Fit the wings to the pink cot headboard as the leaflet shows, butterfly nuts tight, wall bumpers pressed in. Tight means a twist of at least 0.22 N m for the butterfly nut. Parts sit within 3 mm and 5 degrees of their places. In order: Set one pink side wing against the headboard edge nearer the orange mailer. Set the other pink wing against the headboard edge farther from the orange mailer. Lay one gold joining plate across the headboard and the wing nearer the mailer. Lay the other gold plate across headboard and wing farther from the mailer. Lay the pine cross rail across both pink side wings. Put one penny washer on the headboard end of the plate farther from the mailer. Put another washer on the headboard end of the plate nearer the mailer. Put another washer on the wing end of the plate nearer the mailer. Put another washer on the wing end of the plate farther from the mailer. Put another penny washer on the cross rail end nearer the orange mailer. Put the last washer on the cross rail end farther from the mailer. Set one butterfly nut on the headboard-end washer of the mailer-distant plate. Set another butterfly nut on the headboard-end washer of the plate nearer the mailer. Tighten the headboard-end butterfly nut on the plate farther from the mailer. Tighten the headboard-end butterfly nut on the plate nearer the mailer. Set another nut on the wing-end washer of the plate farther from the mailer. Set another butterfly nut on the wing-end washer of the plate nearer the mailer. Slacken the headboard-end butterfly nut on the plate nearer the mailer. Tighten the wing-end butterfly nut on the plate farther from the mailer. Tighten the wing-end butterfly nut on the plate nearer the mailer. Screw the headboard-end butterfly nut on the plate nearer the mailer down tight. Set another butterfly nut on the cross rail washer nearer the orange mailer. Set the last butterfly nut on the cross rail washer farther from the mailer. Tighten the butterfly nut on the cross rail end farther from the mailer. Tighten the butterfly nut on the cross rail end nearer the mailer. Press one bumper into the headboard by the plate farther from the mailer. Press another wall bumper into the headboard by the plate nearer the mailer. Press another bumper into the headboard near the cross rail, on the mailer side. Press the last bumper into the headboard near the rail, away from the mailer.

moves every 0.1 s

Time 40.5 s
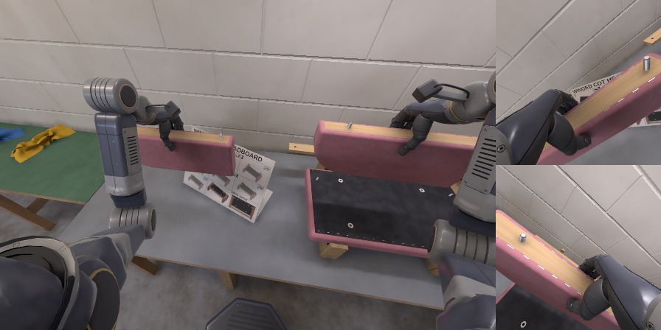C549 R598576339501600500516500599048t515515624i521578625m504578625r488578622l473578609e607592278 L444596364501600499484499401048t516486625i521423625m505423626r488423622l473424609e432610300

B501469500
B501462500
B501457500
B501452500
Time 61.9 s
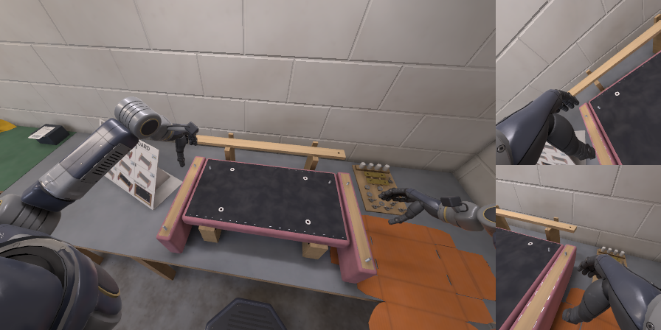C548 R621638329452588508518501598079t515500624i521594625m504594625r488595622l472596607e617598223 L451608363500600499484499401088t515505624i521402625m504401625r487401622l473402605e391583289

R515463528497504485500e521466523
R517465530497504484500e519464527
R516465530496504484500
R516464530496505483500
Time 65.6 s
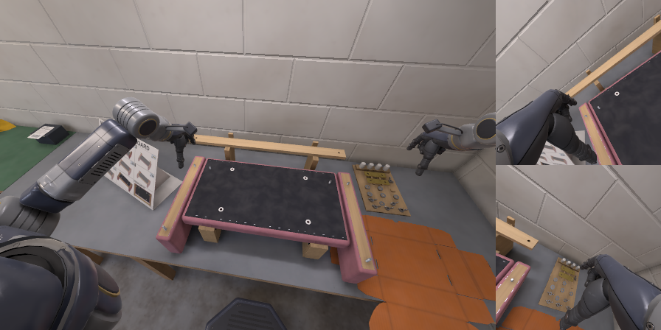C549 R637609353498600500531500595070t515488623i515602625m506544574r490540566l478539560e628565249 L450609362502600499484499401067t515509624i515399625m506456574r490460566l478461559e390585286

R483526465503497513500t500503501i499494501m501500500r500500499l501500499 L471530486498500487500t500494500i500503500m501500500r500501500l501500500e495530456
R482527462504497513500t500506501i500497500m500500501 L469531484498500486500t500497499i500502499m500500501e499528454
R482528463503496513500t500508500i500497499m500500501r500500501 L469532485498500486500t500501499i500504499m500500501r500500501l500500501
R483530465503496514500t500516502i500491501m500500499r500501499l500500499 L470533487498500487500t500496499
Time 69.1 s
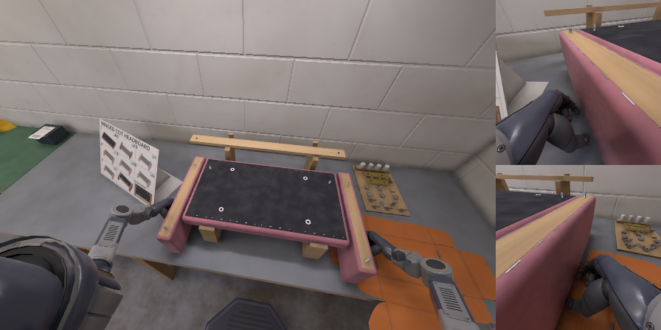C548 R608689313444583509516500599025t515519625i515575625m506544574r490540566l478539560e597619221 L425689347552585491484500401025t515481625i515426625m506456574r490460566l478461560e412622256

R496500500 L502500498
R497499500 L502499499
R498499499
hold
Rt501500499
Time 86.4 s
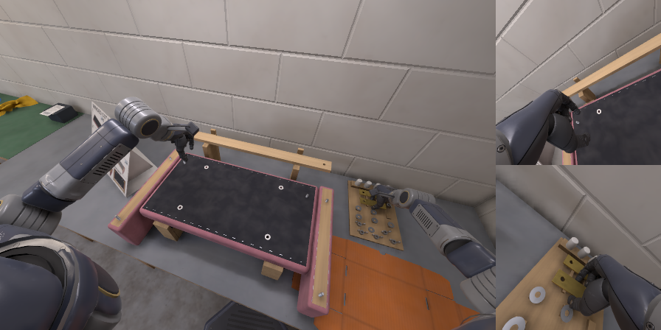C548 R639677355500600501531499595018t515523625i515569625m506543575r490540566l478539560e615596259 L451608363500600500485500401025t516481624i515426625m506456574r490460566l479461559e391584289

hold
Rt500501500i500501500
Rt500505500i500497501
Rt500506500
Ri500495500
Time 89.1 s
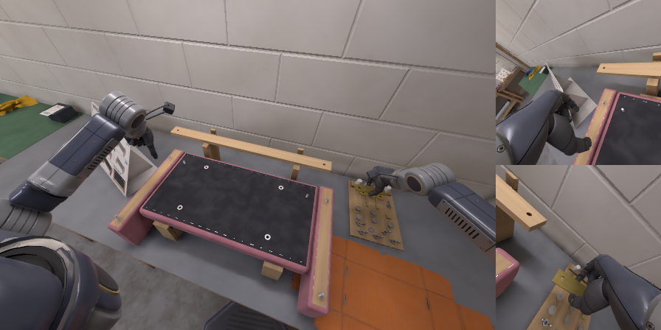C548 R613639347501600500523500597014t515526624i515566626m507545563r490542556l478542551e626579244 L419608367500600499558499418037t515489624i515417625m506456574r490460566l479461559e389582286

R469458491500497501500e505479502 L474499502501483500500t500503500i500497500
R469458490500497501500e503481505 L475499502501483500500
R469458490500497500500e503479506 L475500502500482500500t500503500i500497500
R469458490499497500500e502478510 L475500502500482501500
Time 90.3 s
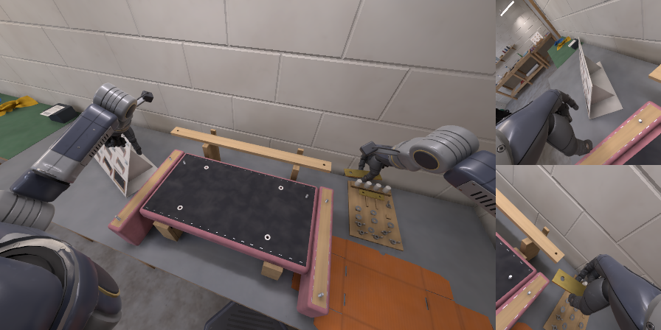C548 R590608340500600500515500599014t515526624i515566626m507545563r490542556l478542551e628565247 L400608370500600500588500453044t515493625i515413626m506456574r490460566l479461559e390580289

L501500500
hold
hold
L500499498
hold
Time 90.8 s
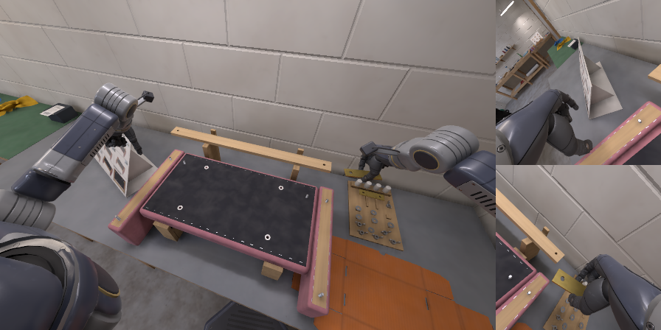C549 R590608340500600500515500599014t515526624i515566626m507545563r490542556l478542551e629565247 L400608370500600500588500453044t515493625i515413626m506456574r490460566l479461559e390580289

B500500498
B500500493
B500500486
B500500479
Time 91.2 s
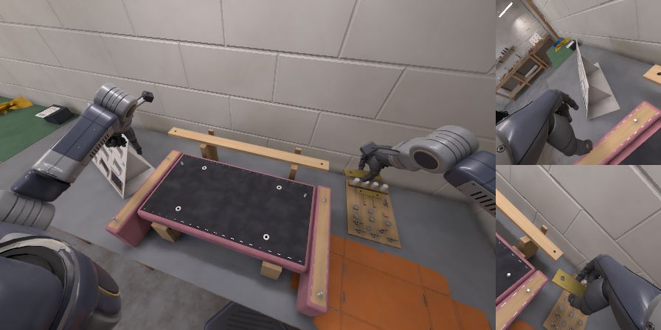C549 R590608340500600500515500599014t515526624i515566626m507545563r490542556l478542551e629565247 L400608370500600500588500453044t515493625i515413626m506456574r490460566l479461559e390580289

B500500472
B500499465
B500499458
B500500452
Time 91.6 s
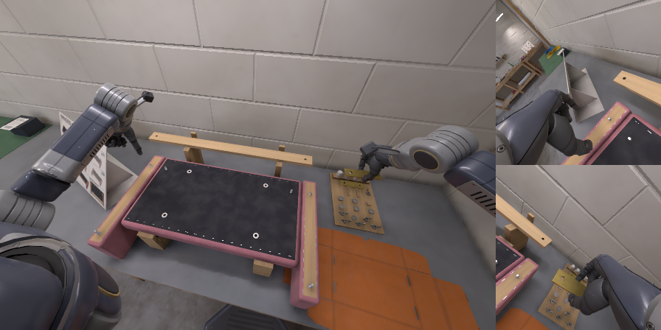C549 R590608340500600500515500599014t515526624i515566626m507545563r490542556l478542551e629565247 L400608370501600500588499453044t515493625i515413625m506456574r490460566l479461559e390580289

B501500447
B501500442
B500499437
B500499432
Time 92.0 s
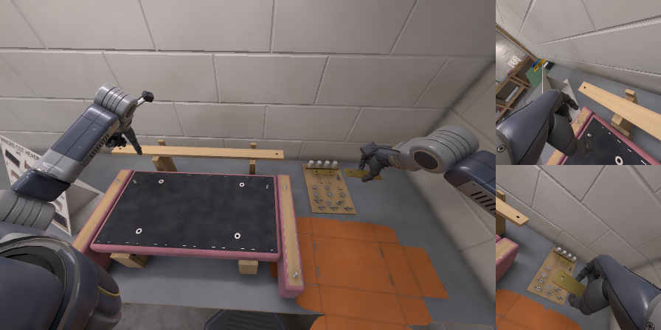C549 R590608340500600500515500599014t515526624i515566626m507545563r490542556l478542551e629565244 L400608370500600500588500453044t515493625i515413626m506456574r490460566l479461559e392580292

B500499428
Rt502512497r500501500 B500500425
B500500423
B500499421
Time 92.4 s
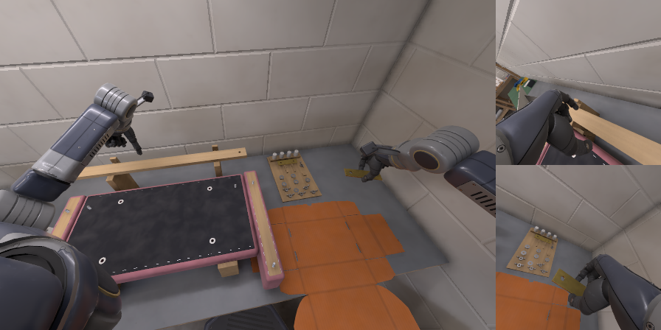C549 R590608340500600500515500599014t516526624i515566626m507545563r490542556l478542551e628565247 L400608370500600500588500453044t515493625i515413625m506456574r490460566l479461559e390580289

B500499419
B501500419
B501500419
B500499420
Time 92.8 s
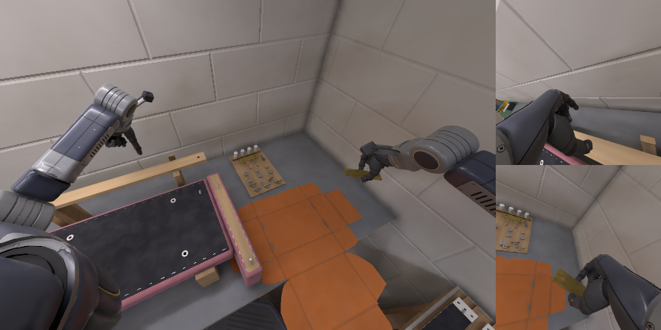C549 R590608340500600500515500599014t516526624i515566626m507545563r490543556l478542551e628565247 L400608370500600500588500453044t515493625i515413625m506456574r490460566l479461559e390580289

B500499421
B500499423
B500500425
B500500428
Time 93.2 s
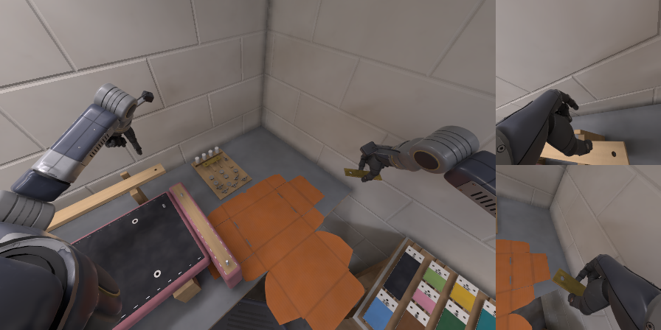C549 R590608340500600500515500599014t516526624i515566626m507545563r490543556l478542551e628565247 L400608370500600500588500453044t515493625i515413626m506456574r490460566l479461559e390580289

B501500432
B501499437
B500499442
B500499447
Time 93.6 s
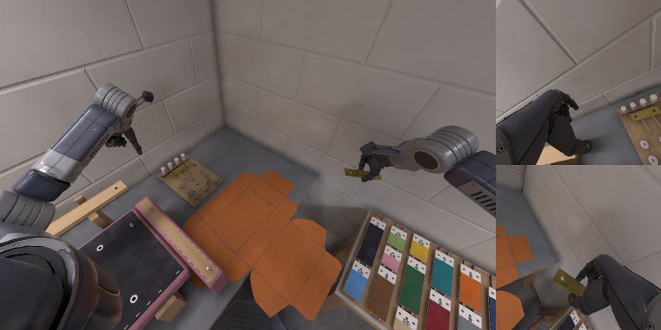C549 R590608340500600500515500599014t516526624i515566626m507545563r490543556l478542551e629565244 L400608370500600500588500453044t515493625i515413626m506456574r490460566l479461559e392580291

B500500453
L499499498500500500500 B500500459
B500500466
B500500472
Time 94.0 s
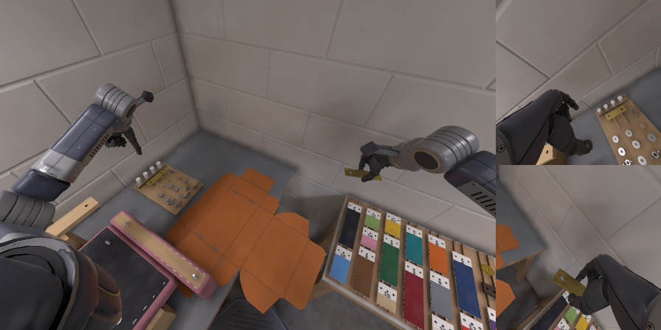C548 R590608340500600500515500599014t516526624i515566626m507545563r490543556l478542551e628565247 L400608370500600500588500453044t515493625i515413626m506456574r490460566l479461559e390580289

B500500479
B500500486
hold
hold
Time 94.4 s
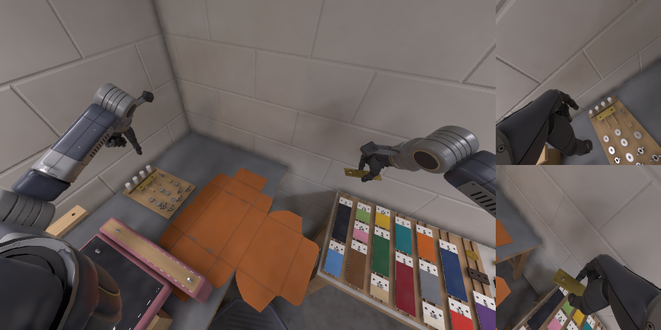C549 R590608340500600500515500599014t516526624i515566626m507545563r490543556l478542551e628565247 L400608370500600500588500453044t515493625i515413626m506456574r490460566l479461559e390580289

hold
hold
hold
hold
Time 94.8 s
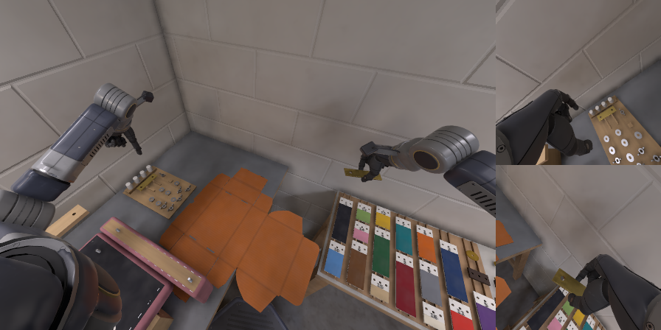C549 R590608340500600500515500599014t516526624i515566626m507545563r490543556l478542551e629565247 L400608370500600500588500453044t515493625i515413626m506456574r490460566l479461559e390580289

L496519503
L491538506
L489545507e505518496
L489545508e505515497
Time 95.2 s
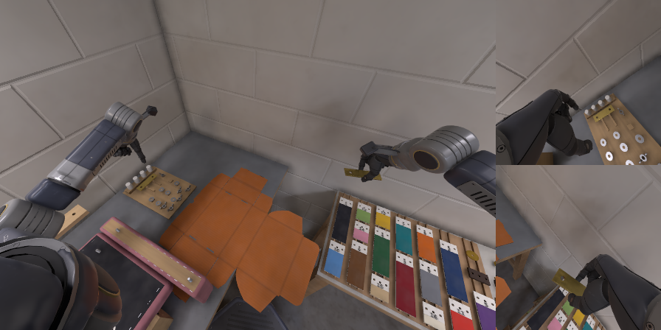C549 R590608340500600500515500599014t516526624i515566626m507545563r490543556l478542551e629564247 L396624373500600499588499453044t515493625i515413626m506456574r490460566l479461559e392586288

Rt500512497 L489544508e507516499
L490544507501499500500e509516500
L491544507e510514502
L490543507e511514504
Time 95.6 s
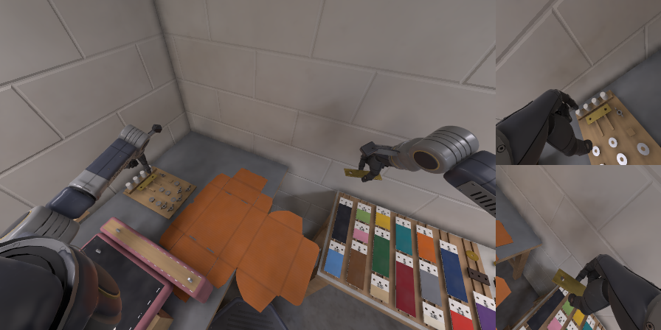C548 R590608340500600500515500599014t515527624i515566626m507545563r490543556l478542551e629565247 L391645377501600500589499454044t515493625i515413626m506456574r490460566l479461559e395593287

L490544507e511512506
L490544508
L490543508
L490540507
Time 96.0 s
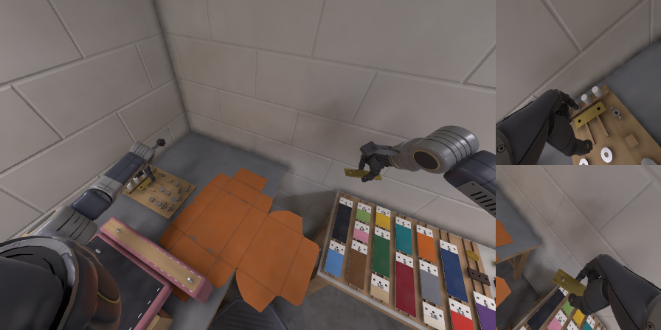C549 R590608340500600500515500599014t515527624i515566626m507545563r490543556l478542551e629565247 L387665381501600499589499454044t515493625i515413626m506456574r490460566l479461559e401598290

L494524503
hold
L500499499500499500500
hold
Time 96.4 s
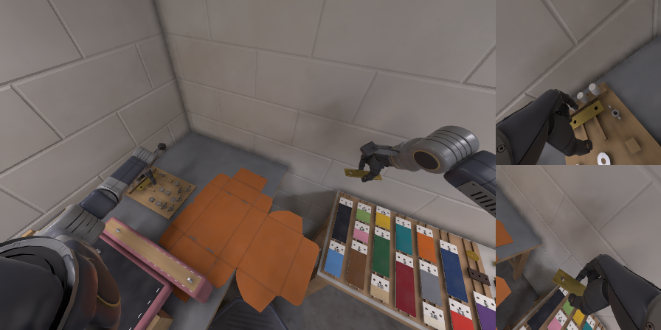C548 R590608340500600500515500599014t515527624i515566626m507545563r490543556l478542551e629565247 L386669381500600499589499455044t515493625i515413626m506456574r490460566l479461559e403600292

hold
hold
hold
L500498499
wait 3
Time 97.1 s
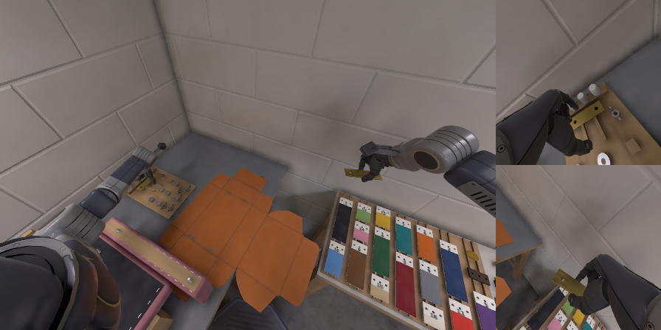C549 R590608340500600500515500599014t515527624i515566626m507545563r490543556l478542551e629565247 L386669381500600499589499455044t515493625i515413625m506456574r490460566l479461559e403599292

L499508500
L497516501
L498515501
L499511501
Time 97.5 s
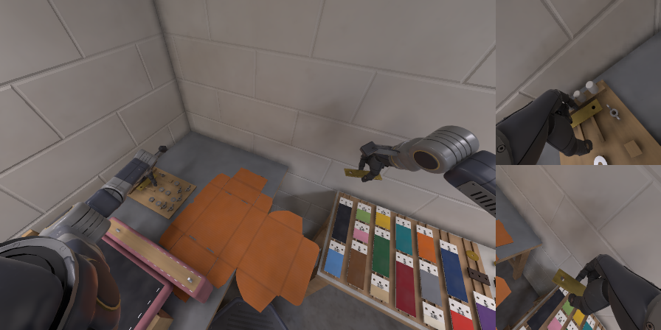C549 R590608340500600500515500599014t515527624i515566626m507545563r490543556l478542551e629565247 L385674382501600499589499455044t515493625i515413626m506456574r490460566l479461559e406600294

L499507499
L500504498
L501504497
L503504497500500500500t500496500i500503500
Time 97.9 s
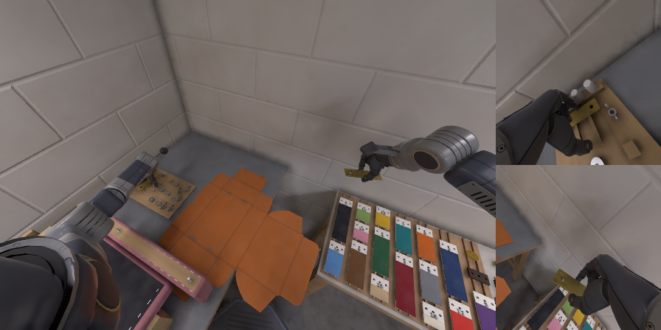C548 R590608340500600500515500599014t515527624i515566626m507545563r490543556l478542551e628565247 L385676383500600500589500454044t515493625i515413625m506456574r490460566l479461559e407601294

L505505496i500505500
L506506495t500492500i500509500
L505506495t501499500i501504500
L503506496t501495500i502508501m500500498r500499498l500500499
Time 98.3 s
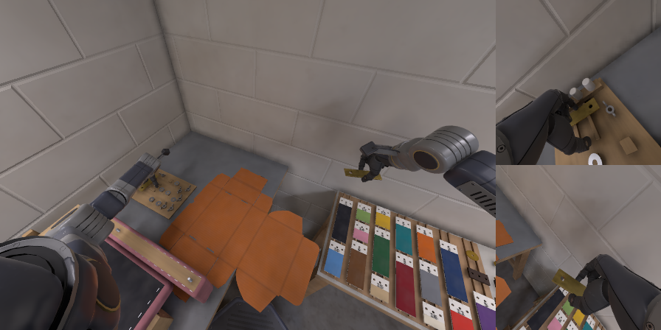C548 R590608340500600500515500599014t515527624i515566626m507545563r490543556l478542551e628565248 L386676382499600501589501454038t515488625i514413625m506456574r490460566l479461559e407602293

L502507497i501509501m500500497r500500497l500500497
Lm500500497
Li501509500m500500497r500500497
Lt500493499i501508499m500500497r500500497l501499498
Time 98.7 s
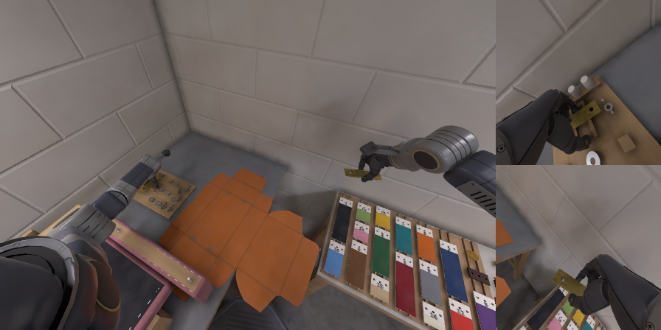C548 R590608340500600500515500599014t515527624i515566626m507545563r490543556l478542551e628565247 L387678381500600500589500454033t515485625i515419626m506456570r490460563l479461557e407602293

Lt500491499i501509499m500500497l501499498
Lt501490499i501511499m500500497r500500497l500499498
Lt501490499i501511499m500500497l500500498
Lt501492499i501511499m500500497r500499497l500500498
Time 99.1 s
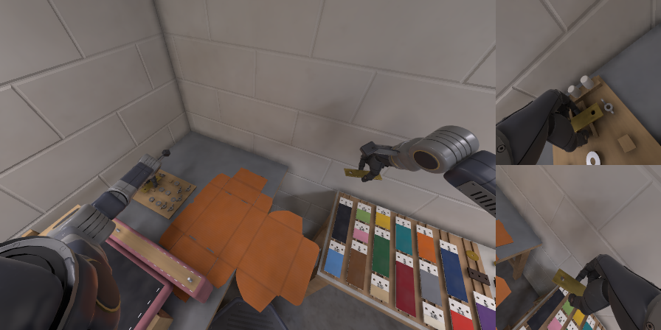C548 R590608340500600500515500599014t515527624i515566626m507545563r490543556l478542551e629565247 L387678381500600500589500455019t516476624i516428625m506456567r490460560l479460554e407602293

Lt500492499i500509499m500500497l500499498
Lt500493499i501509499m500499498l500499498
Lt500492498i501509498m500499498r499499499
Lt500491498i501510498r499499499
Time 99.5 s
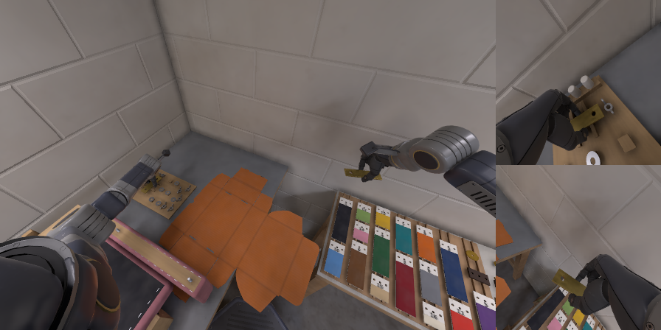C548 R590608340500600500515500599014t515527624i515566626m507545563r490543556l478542551e629565247 L387678381500600500589500455014t516472624i516432625m506455563r490458557l478459552e407602293

hold
Lr500499499
Lt501491498i501510498
hold
R502499507 L500498498e498496502
R507499521 L500495498
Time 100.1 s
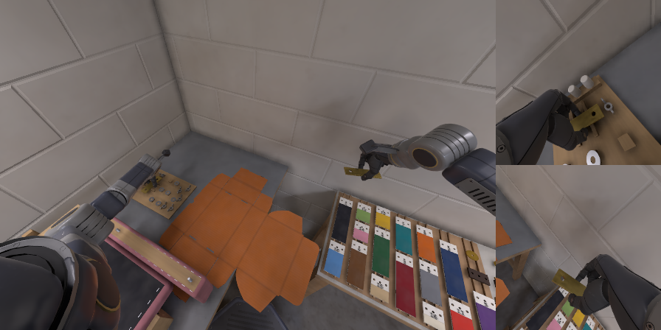C548 R591608343500600500515500599014t515527624i515566626m507545563r490543556l478542551e628565248 L387678381500600500589500454014t516472624i515432625m506455563r490458556l478459551e407602294

R511499531 L501490499500501500500
R513499534 L503486500500502500500
R510498525e494497520 L511479499500506500500
R504498510 L522471498500512500500
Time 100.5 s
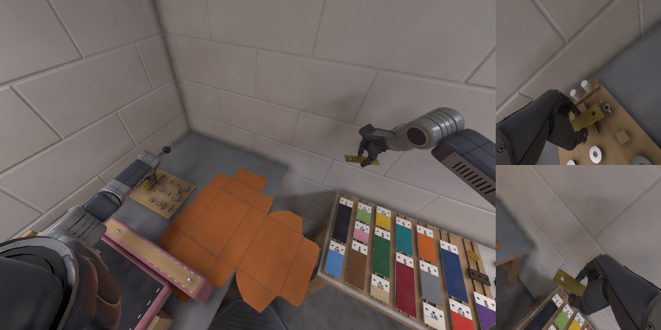C549 R595608355500600499515500599014t515527624i515566626m507545563r490543556l478542551e626564257 L391670381500600500586500448014t516472624i515432625m506455563r490458556l478459551e404601290

L529467497500516500500
L531466496500518500500
L531467497500518500500e489491494
L531467499500518499500e490489498
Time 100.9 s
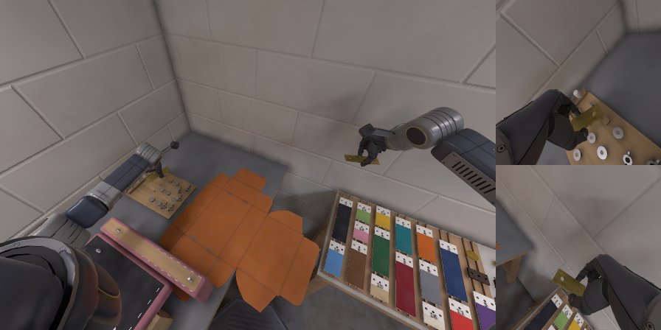C548 R595608355500600500515500599014t515527624i515566626m507545563r490543556l478542551e626564258 L404656381500600500568500427014t516472624i515432625m506455563r490458556l478459551e398599286

L531468499500518499500e492489500
R500500499 L531467499500517500500e493489501
L531467498500517500500e494488504
L531466497500517499500e495487505
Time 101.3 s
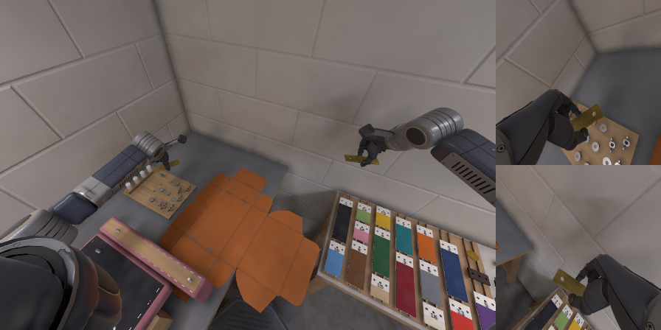C549 R595608355500600500515500599014t515527624i515566626m507545563r490543556l478542551e626564258 L419641380500600500546500411014t516472624i515432625m506455563r490458556l478459551e395594285

L531466498500518499500e496486507
L531467498500518500500e497485509
L531468498500517500500e499485511
L531467498500517499500e500484512
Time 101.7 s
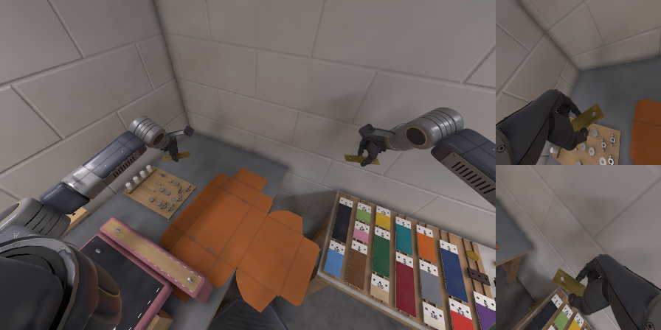C549 R595608355500600500515500599014t515527624i515566626m507545563r490543556l478542551e626564258 L431629380500600500524500403014t516472624i515432625m506455563r490458556l478459551e393587288

L530467498500518499500
L531467498500518500500
L531467498500517500500
L531467498500517499500
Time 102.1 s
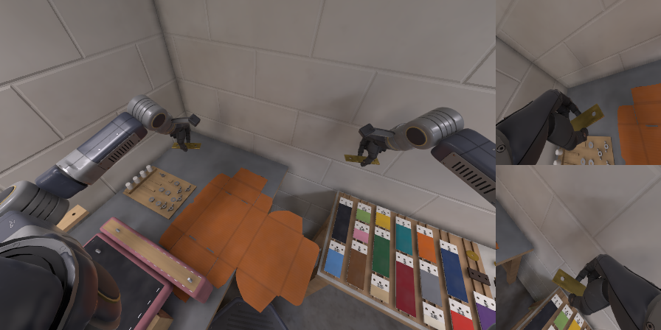C549 R595608355500600500515500599014t515527624i515566626m507545563r490543556l478542551e626564258 L446612379500600500493500400014t516472624i515432625m506455563r490458556l478459551e394581294

L523474498500513499500
L510488498500506500500e502492506
L501497499e500495502
hold
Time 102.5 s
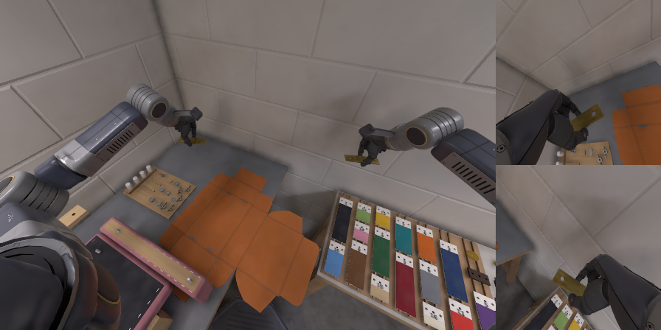C549 R595608355500600500515500599014t515527624i515566626m507545563r490543556l478542551e626564258 L451607379500600500484500401014t516472624i515432625m506455563r490458556l478459551e395577297

hold
hold
Rt502511497i502487496
L500500498
hold
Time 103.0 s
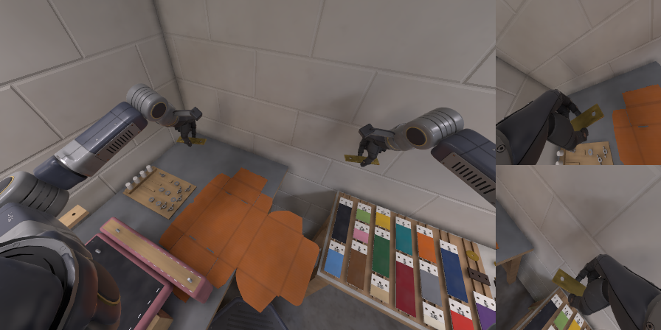C549 R595608355500600500515500599014t516526624i516566625m507545563r490543556l478542551e626564258 L451608379500600500485500401014t516472624i515432625m506455563r490458556l478459551e394577297

hold
hold
B500500502
B498501507
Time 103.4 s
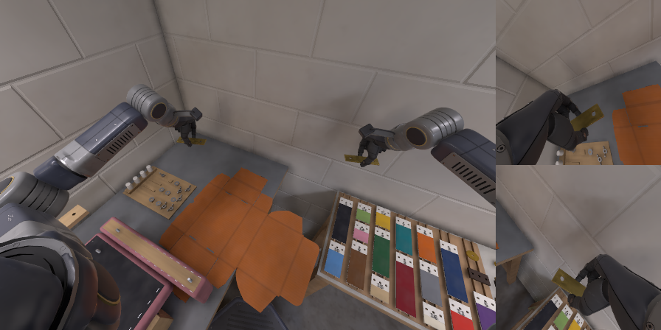C549 R595608355500600500515500599014t516526624i516565625m507545563r490543556l478542551e626564258 L451608379500600500485500401014t516472624i515432625m506455563r490458556l478459551e394577297

B496503515
B494505524
L497499498 B492507532
B490508538
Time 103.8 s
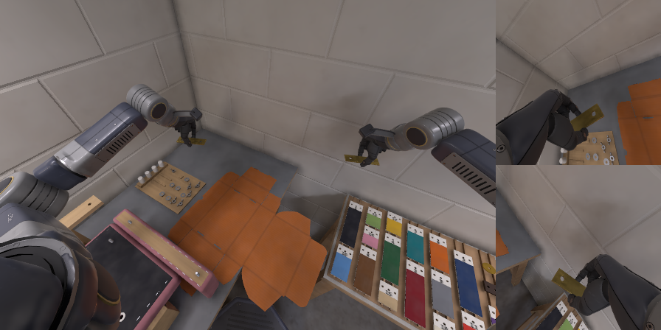C549 R595608355500600500515500599014t516526624i516565625m507545563r490543556l478542551e625564257 L450608379500600500485500401014t516472624i515432625m506455563r490458556l478459551e394577296

B488509545
B486510552
B485511558
B484512563
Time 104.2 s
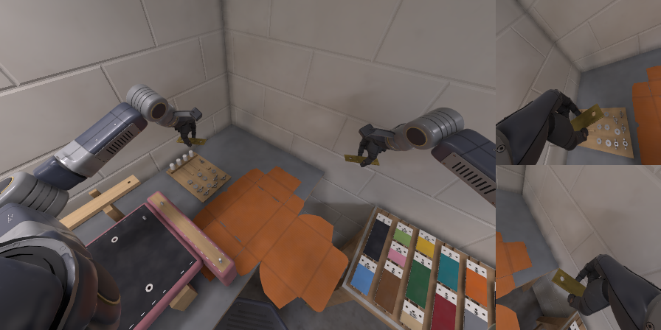C549 R595608355500600500515500599014t516526624i516565625m507545563r490543556l478542551e624564260 L450608379500600500485500401014t516472624i515432625m506455563r490458556l478459551e392577293

Lt499490498i501511497r500499499 B482513568
B481514572
B480515575
Rt500512498 B480515577
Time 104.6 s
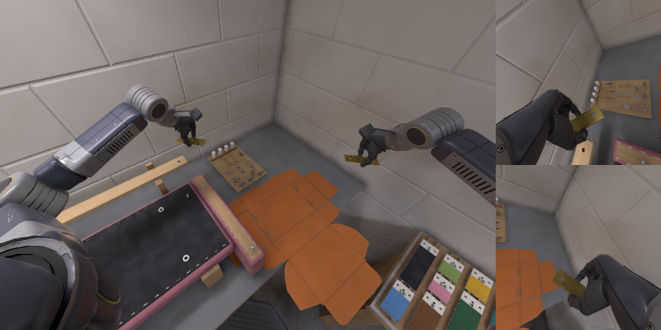C549 R595608355500600500515500599014t516526624i516565625m507545563r490543556l478542551e626564257 L451608379500600500485500401014t514473624i515433625m506455563r490457556l478459551e394577296

B479515579
B479515580
Rt501513497i501489497 Lt502490498i502510498 B479515580
B479515580
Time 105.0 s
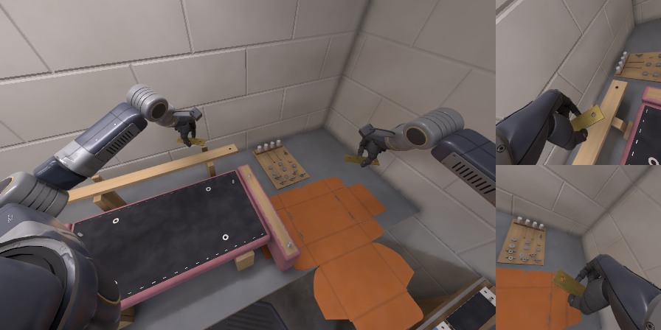C549 R595608355500600500515500599015t516525625i516565625m507545563r490543556l478542551e626564258 L451608379500600500485500401014t514473624i515433625m506455563r490457556l478459551e395577296

B479515578
B480514576
B481514573
B482513569
